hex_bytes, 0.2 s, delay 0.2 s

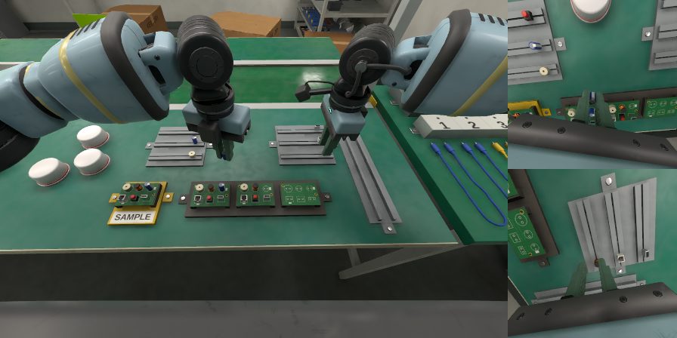R 178 345 318, 0 100 -1, -1 1 100, 23. L -65 324 275, 1 100 0, 95 0 -31, 11. Base. Head 0 54. Camera 399, 0 81 58, 100 0 0

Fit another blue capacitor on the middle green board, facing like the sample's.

7FB803803800800800CA28549B48297FE7F9D0BEB8800800800800800
